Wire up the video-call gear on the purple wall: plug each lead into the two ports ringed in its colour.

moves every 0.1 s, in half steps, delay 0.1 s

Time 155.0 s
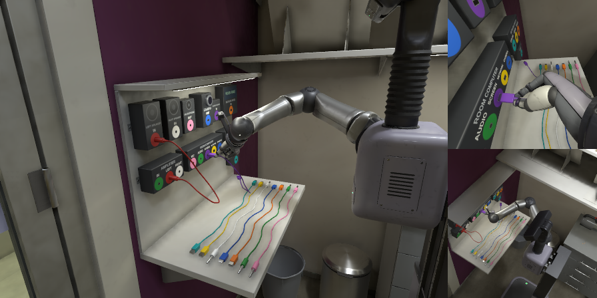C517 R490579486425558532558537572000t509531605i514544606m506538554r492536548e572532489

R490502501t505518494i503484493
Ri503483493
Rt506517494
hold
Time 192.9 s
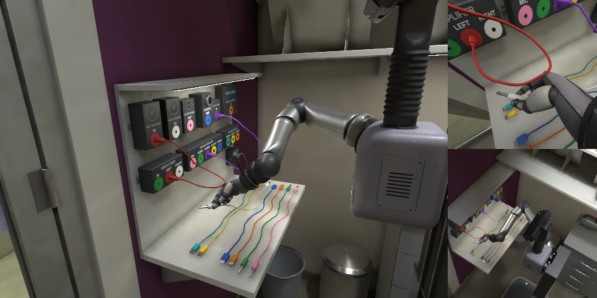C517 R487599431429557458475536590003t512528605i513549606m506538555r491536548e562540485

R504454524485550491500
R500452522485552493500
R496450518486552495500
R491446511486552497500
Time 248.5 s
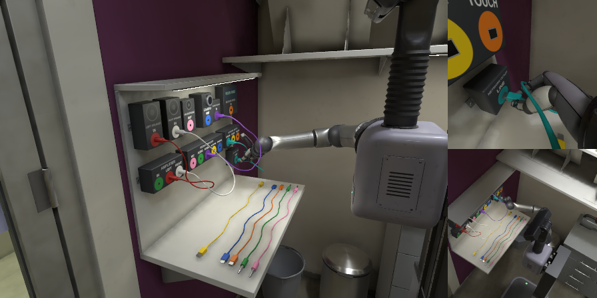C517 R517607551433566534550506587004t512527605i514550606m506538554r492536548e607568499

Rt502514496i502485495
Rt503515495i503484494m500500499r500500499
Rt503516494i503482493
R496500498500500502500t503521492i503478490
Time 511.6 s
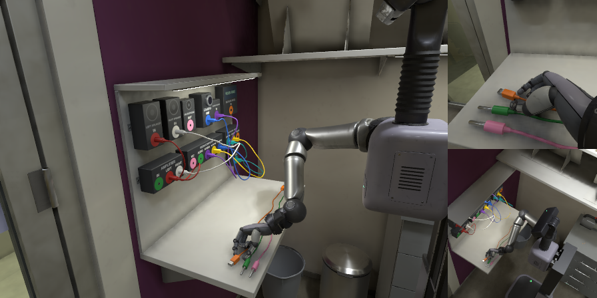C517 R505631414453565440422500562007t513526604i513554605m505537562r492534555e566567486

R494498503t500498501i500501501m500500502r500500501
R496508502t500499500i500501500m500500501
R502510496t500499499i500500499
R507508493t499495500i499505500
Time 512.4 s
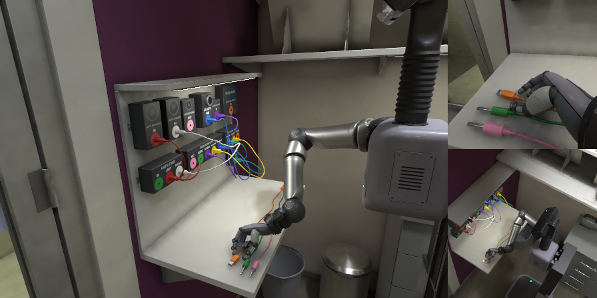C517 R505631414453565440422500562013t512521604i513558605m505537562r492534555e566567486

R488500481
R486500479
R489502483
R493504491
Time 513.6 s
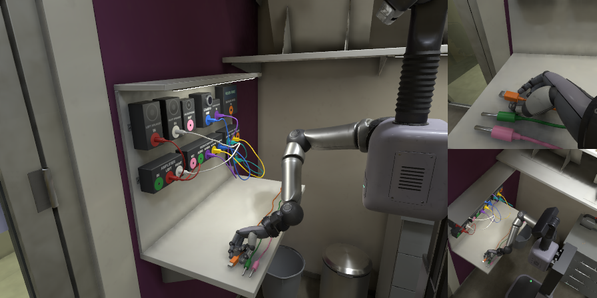C517 R502631411453565440422500562012t514522604i513556605m505537563r492534555e564568483

Rt499504500i500496500
Rt499505500i500495500
Ri500495500
Rt499505500i500494500
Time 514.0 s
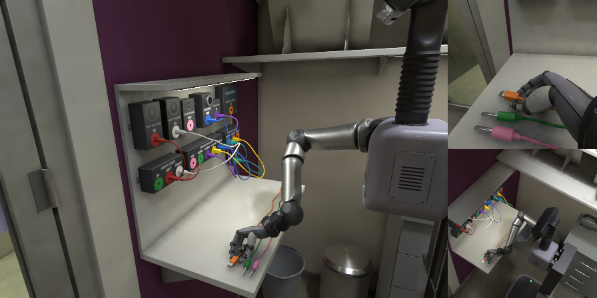C517 R502631411453565440422500562007t514526605i513553606m505537563r492534555e564568483

Rt499504499i500496499
Rt499509497i501490497m500500498r500500499
R500504496500500500500t500515495i502486495m500500497r500500497
R502502496i502485495
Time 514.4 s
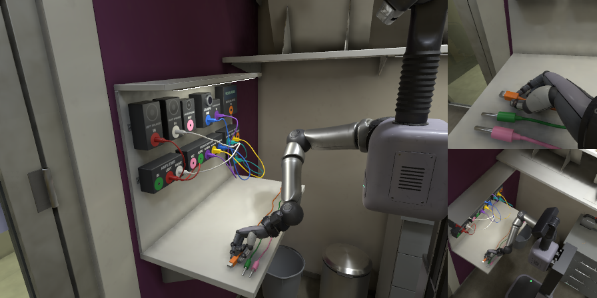C517 R502631411452565440422500562004t514527605i513551606m505537562r492534555e564568483

R502494496m500500497
R502484498m500500497r500500498
R500470498r500500498
R500460498t501511497i502489497m500500497r500500498
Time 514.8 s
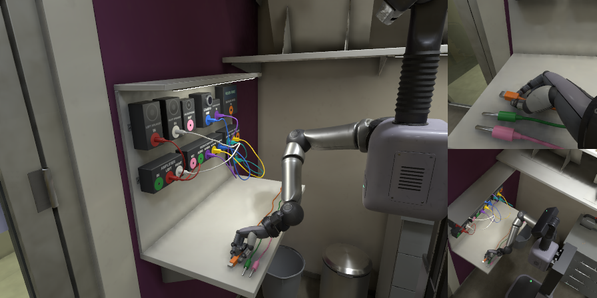C517 R503631411452565440422500562003t513528605i513550606m505537559r492534552e564568483

R500466498t500508498i501492498r500500498
Rm500500498r500501498
Rr500501499
hold
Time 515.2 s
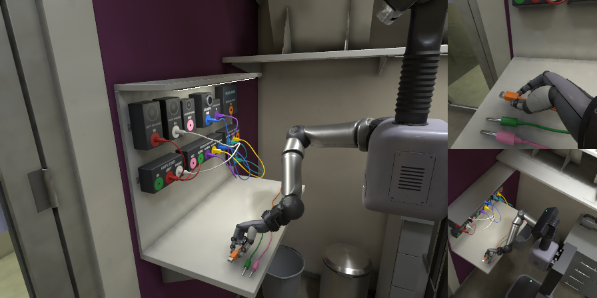C517 R503626411452565440422500562004t513527605i513551606m505537556r492534549e564564484

hold
hold
R500508498
R500520498
R500530498
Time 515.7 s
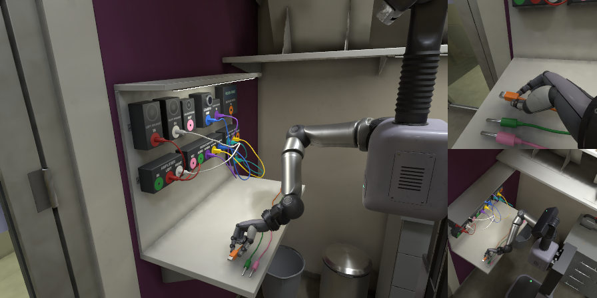C517 R502626411452565440422500562004t513527605i513551606m505537555r492535549e564564484

R500532498t501506498i501494498m500500501
R502526496t500502500i500498500m500500501
Rt500499500i500501500m500500499
Rt500498500i500502500m500500499
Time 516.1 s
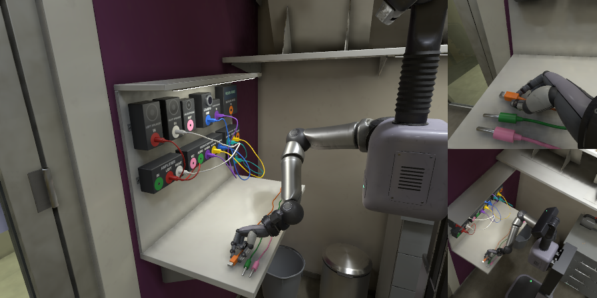C517 R502631411452565440422500562005t513527605i513552607m505537556r492535549e564567483

Rt500497500i500503500
Rt500496500i499504500
Rt500493499i499507499m500500502r500499503
Rt500495499i500505499m500501503r500499504
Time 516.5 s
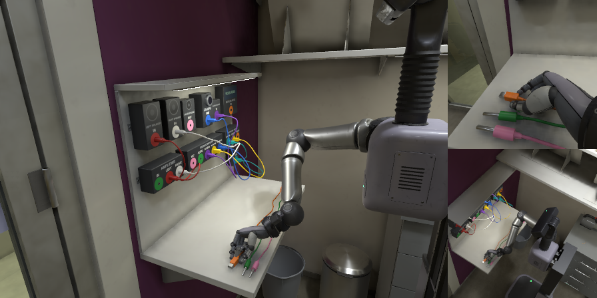C517 R503631411452565440422500562010t513523605i512555606m506537555r492535549e564568483

Ri500503499m500500504r500499505
Rt501500500m500501503
Rt500501500m500500502r500500502
R495498492i500499500m500500502r500500501e498506496
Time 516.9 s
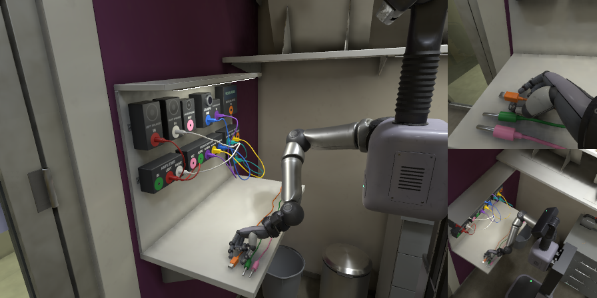C517 R503631411452565440422500562016t513520604i512559605m506537559r492534554e564568483

R491498485r500500501
R491500485
R493502489m500500501
R496502496
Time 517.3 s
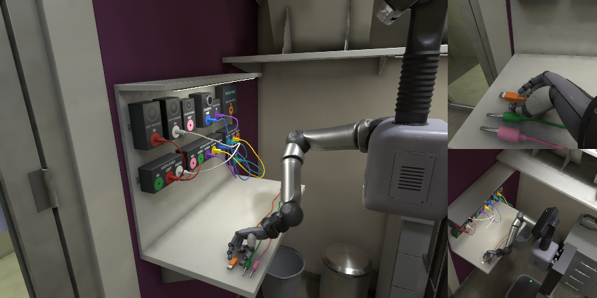C517 R502631409452565440422500562015t513521604i513558605m506537561r492534555e563568482

Rm500500501
hold
Rt500504500i500495500
hold
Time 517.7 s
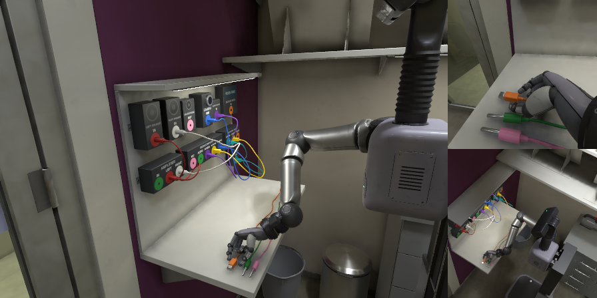C517 R501631409452565440422500562015t513521604i513558605m506537562r492534555e563569482

Ri500494500
Rt500504500i501494500
Ri501494500
Rt500504500i501494500
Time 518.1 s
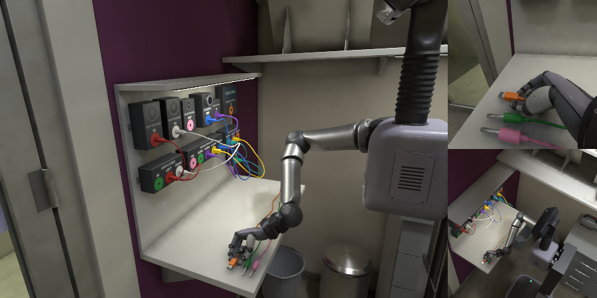C517 R501631409452565440422500562007t513525604i513552606m506537562r492534555e563569482

Rt499502500i500496499
Rt500507498i501491497m500499499r500500499
Rt500512497i502487496m500500497r500500497
Rt500510497i502489496
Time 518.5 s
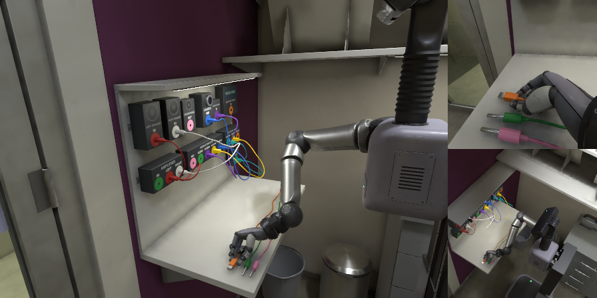C517 R501631409452565440422500562005t513526605i513549606m506537561r492534555e563569482

R500496498t500507498i501493498m500500497
R500488498m500500497r500500498
R500474498r500500498
R500460498r500501498
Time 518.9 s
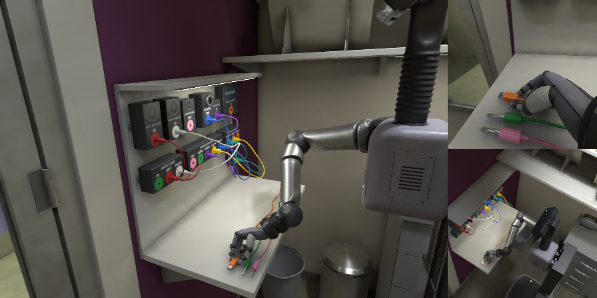C517 R501631409453565440422500562005t513526605i513549606m506537557r492534552e563568482

R500460498
hold
hold
hold
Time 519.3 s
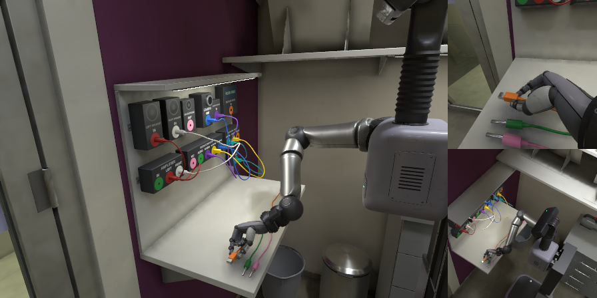C517 R501626409452565440422500562005t513526605i513549606m506537557r492535550e562565483

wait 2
R500510498
R500520498
R500532498
R500534498t500505499i501494498
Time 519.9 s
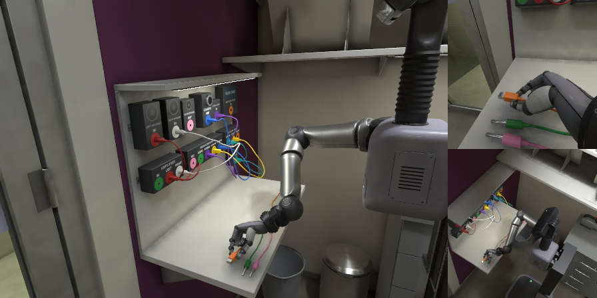C517 R501626409452565440422500562005t513526605i513549606m506537557r492535550e562565483

R500526498t500502500i500498500
Rt500499500i500501500
Rt500498500i500502500
Rt500497500i500503500
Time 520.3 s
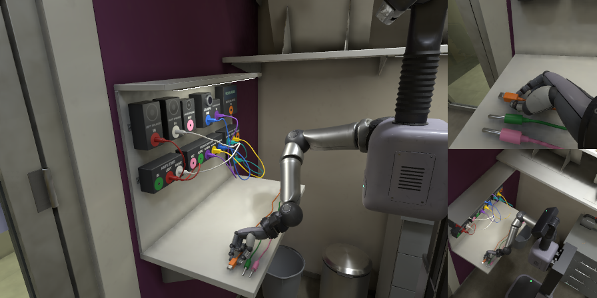C517 R501631409452565440422500562006t513525605i513550606m506537557r492535550e562568482

Rt500496500i499504500
Rt500495500i499508500m500500502r500499502
Rt500498499i500506499m500500504r500499504
hold
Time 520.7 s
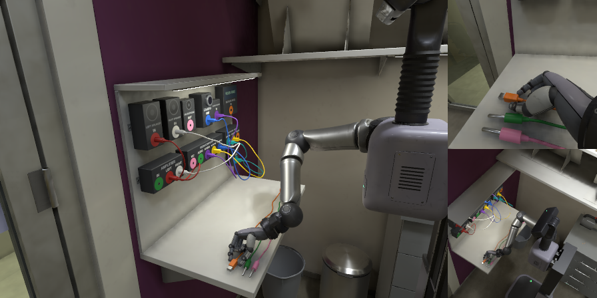C517 R501631409452565440422500562013t513521605i512554606m506537557r492534551e562568481

Rt500501500m500499503r500500503
Rm499500502
R500494498
R500490498r500500501
R497488492m500500501
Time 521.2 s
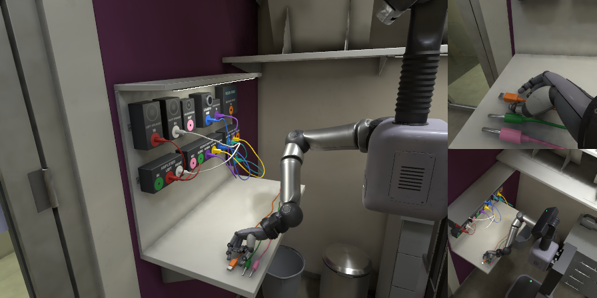C517 R501631409452565440422500562015t513520605i513558605m505537562r492534555e562568481

R493492485
R493496485
hold
hold
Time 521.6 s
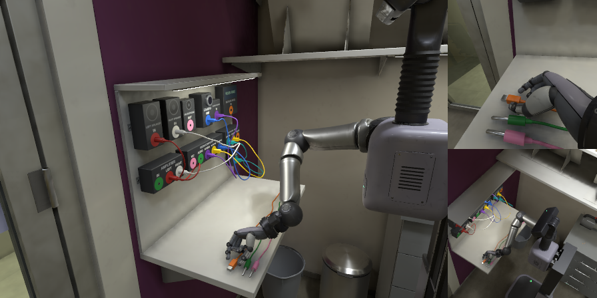C517 R500630407452565440422500562015t513520605i513559605m505537562r492534556e561567481

hold
hold
R502506496502494500500
R502512496502490498500t500505500i500497500
R504512496502490498500t500506500i500496500
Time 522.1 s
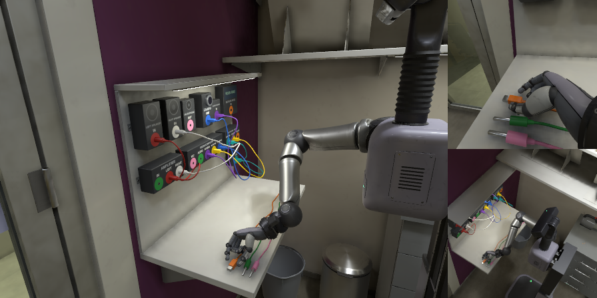C517 R500630407453565440421500562015t513521605i513559605m505537562r492534556e561567480

R502508498i500496500
Rt500505500i500496500
Rt500505500i500496500
Rt499505500i500496500
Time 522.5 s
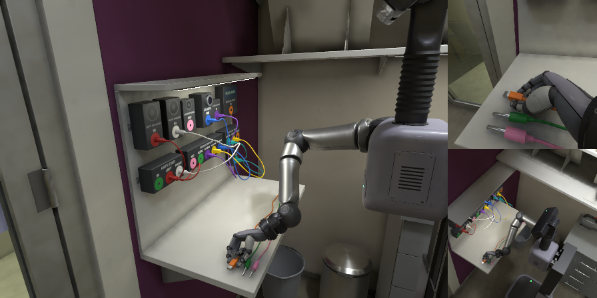C517 R501631406456565439419500558006t513527605i513554605m505537562r492534556e561567480

Rt499502500i500498500
Rt500507498i501494499m500500499r500500499
Rt500511496i501489497m500500497r500500498
Rt500514495i502487496r500500497
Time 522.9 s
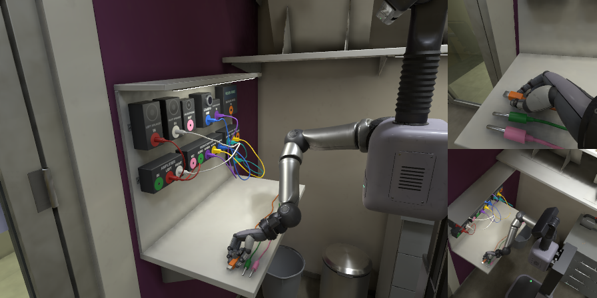C517 R501631406456566439419500558004t514529605i513553606m505537562r492534555e561567480

R500498498t500510497i501491497m500500497
R500492498t500507498i501494498m500500497r500500498
R500482498r500500498
R500468498m500500497r500500498e503486508
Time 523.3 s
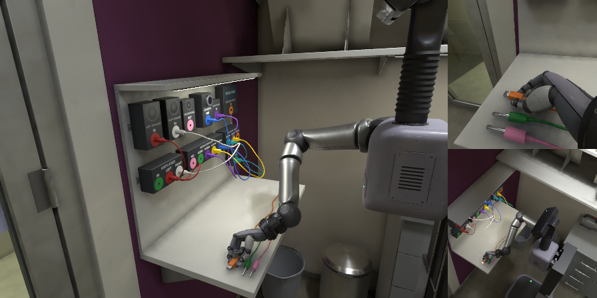C517 R501631407456566439419500558003t513529605i513552606m505537559r492534553e561567480

R500458498r500501498
R500464498
hold
hold
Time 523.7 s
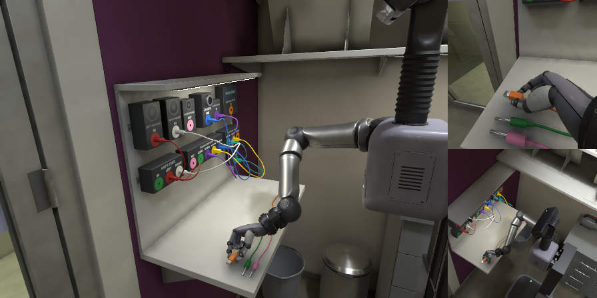C517 R501626407456566439419500559003t513529605i513553606m505537556r492535550e562565482

hold
hold
hold
R508460519496506498500t500508498i501492498
R515424539491514493500r500501499
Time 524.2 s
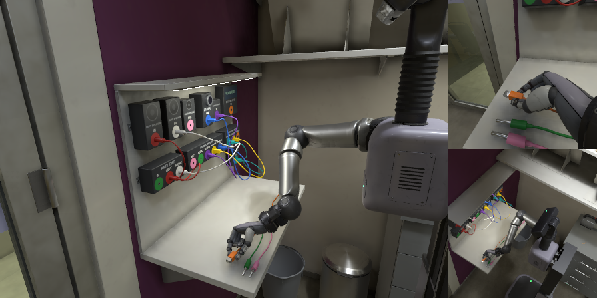C517 R501625406456566439419500558003t513529605i513553606m505537556r492535550e562564482

R524396566485524489500m500500499
R531392585481530484500
R540402598482536480500t500509497r500500499
R543412606480540478500t501510497i502490497m500501499e592436570
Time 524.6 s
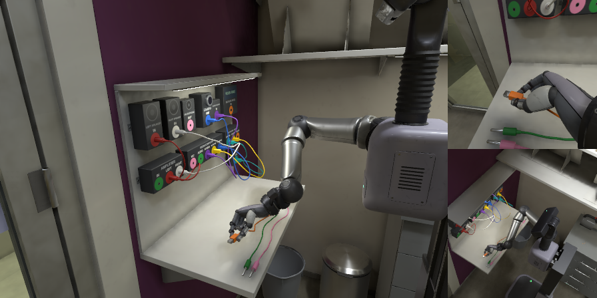C517 R503613415453564439425507566003t513529605i513552606m505537555r492536549e567555489

R549424609482542476500t501512496i502488496m500501498r500500498e597448560
R551432611484542477500t501513496i502487496
R555438613488544477500t501515495i502485495
R554438615490544477500t501516494i502484494
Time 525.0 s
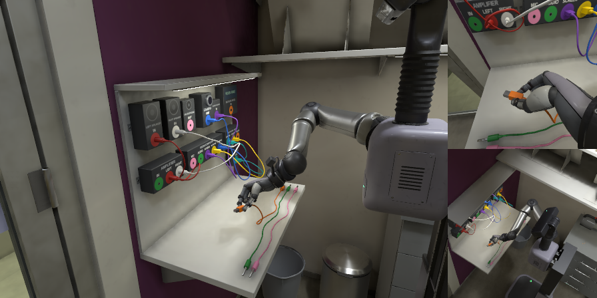C517 R510600432448564444443523579003t513530605i513552606m505538553r492536547e581546499

R554440615494546477500t502517494i503483494
R556442617498546478500
R556444619504546480500r499501500
R558444619509544485500
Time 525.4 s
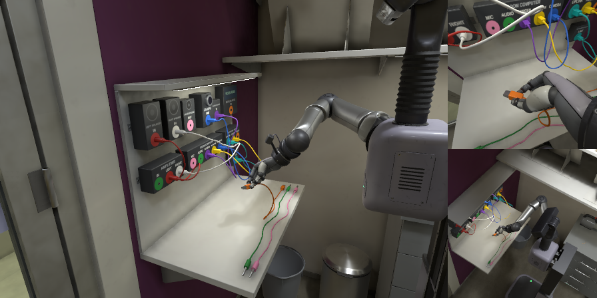C517 R518591450443568454466532589003t513530605i514552606m505538553r492536547e598539505

R558444619513544489500
R562444618517544491500e586508507
R562446616520544496500
R561450610524542498500
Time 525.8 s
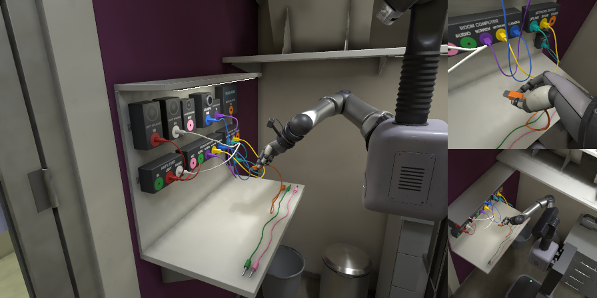C517 R526583469439574471489528595003t513530605i514552606m505538553r491537547e612538507

R545464582520532502500
hold
R510490519506508501500
Rt501512496i501488496
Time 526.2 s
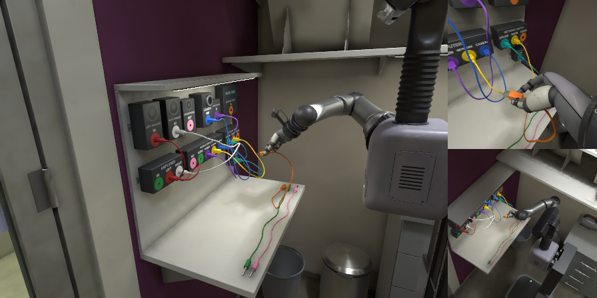C517 R534577485436576491508518598003t513530605i514552606m505538553r491537547e622540507

Rt501508498i500492498
hold
Rr500499501
Ri501491497m500500501
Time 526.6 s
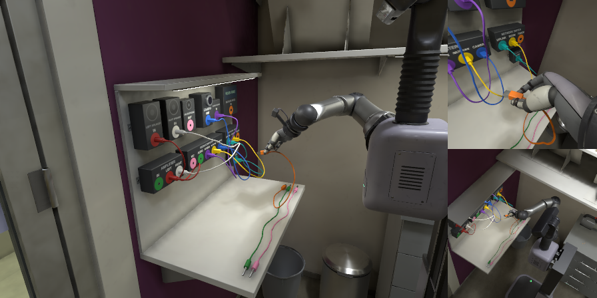C517 R534577485436576492508518598003t513530605i513553606m505538553r491537547e622540507

R503496506502504500500
R517486540510514503500
R528478577517524508500
R533474609523532510500
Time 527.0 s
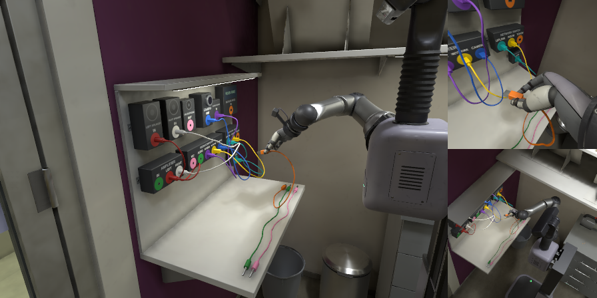C517 R535576487436576494510517598003t514529605i513552606m505538554r491536548e623540507

R527478627525536512500
R517486636523538514500
R504496639523536514500t500509497
R490508640521532514500t501511496i502489497
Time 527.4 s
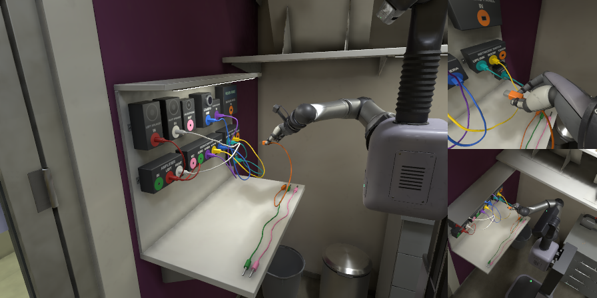C517 R539573505432572514526506596003t514529605i513552606m505538554r491536548e630545507

R478518637519528514500t501513495i502488496m500500499r500501499
R471524626515522511500t501514495i502486496
R464526613511516509500t501515495i503484495
R461524599t501516494i503483494
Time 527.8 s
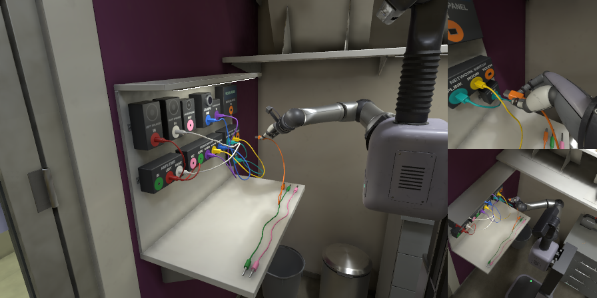C517 R537574527430564531541500591003t514530605i513552606m505538553r491536547e630547507

R456522587506506504500
R450518574
R447514560e445494505
R459508539
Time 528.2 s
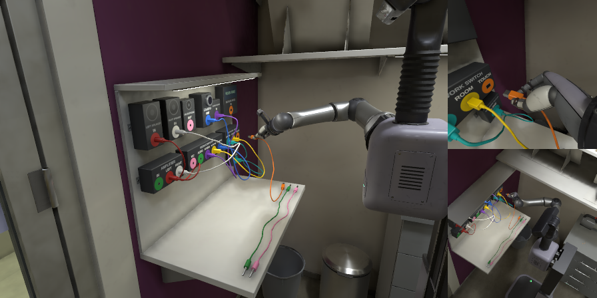C517 R530578542430561537545498589003t514530605i513552606m505538553r491537547e624545508

hold
Rt500514495i502486495
Rt500509497i501490497
R500498498t500508498i501492498
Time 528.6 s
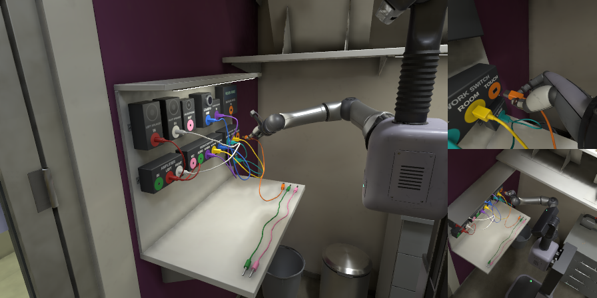C517 R525579547430561537545498589003t514530605i513552606m505538553r491537547e619545508

Rm500500501
R498498500498500498500r500499501
R492494499495502492500
R484490501489504485500
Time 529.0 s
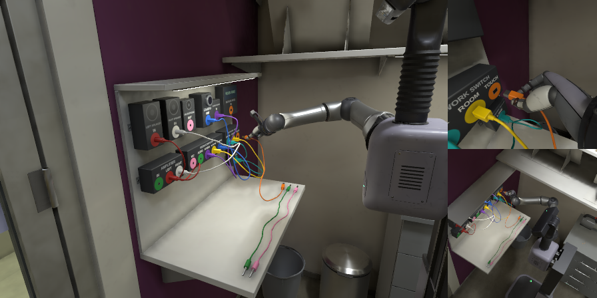C517 R525579547430561537545498589003t513529605i513553606m505538553r491536547e619545508

R478486502486506481500
R474486504484506479500
R475488506
R477494508
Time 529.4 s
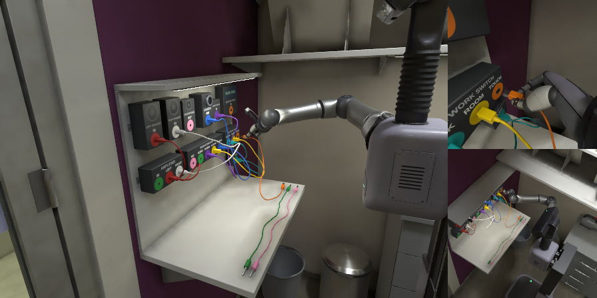C517 R523578548437569535547500588003t513529605i513553606m505538554r491536548e614542508

R483500509
R487504509
R489504507
R492504505
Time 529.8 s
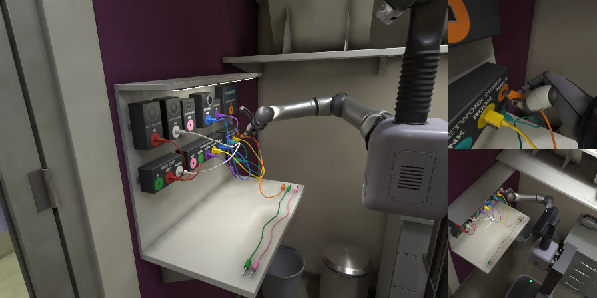C517 R520578549440573533548500588003t513529605i513553606m505538554r491536548e609540507

R494502503
R494498501
hold
Rt501509497i502490497
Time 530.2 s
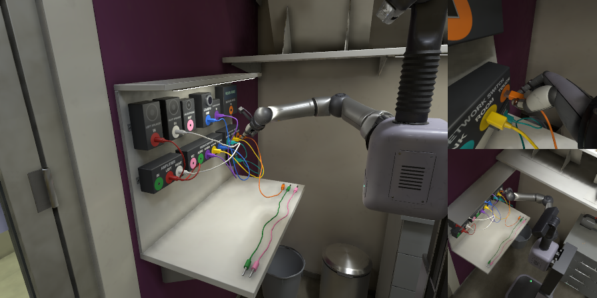C517 R519579550440573533548500588003t513529605i513553606m505538554r491536548e608540507

Rt501511496i502489496
Rt502512496i502487496m500500499r500501499
Rt502514495i502486495
Rt502515495i502484495
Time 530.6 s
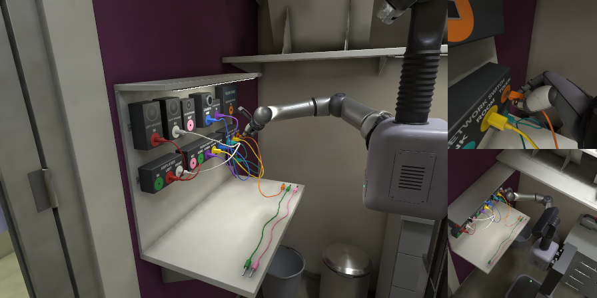C517 R518579550440573533548500588003t512530605i513552606m505538553r491536547e608540507

R496500498498502500500t503520492i504480492
R490500499494504503500t504526488i505474488
R482500500490508505500i504473487
R478498500498508502500t504526488i502472486
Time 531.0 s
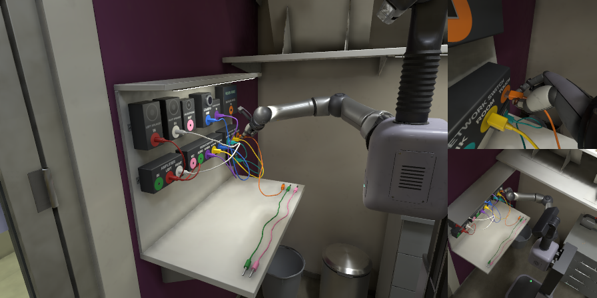C517 R518579551440573533549502587001t512531604i516552606m505538553r491537547e607540507

R480498500504508496500
R484500501502506500500
R486502501494504503500
R488502501494502503500
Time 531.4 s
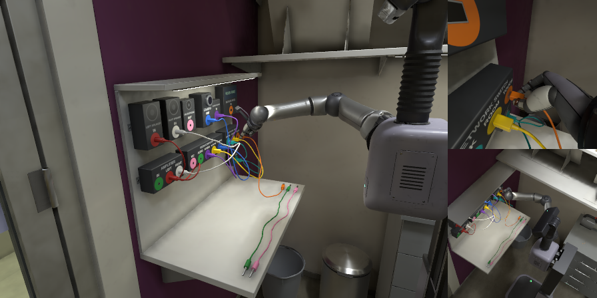C517 R517578551441573535553502585001t511531604i513552606m505538553r491537547e604540506

R488502501498500502500
Rt508526488i506473487
hold
hold
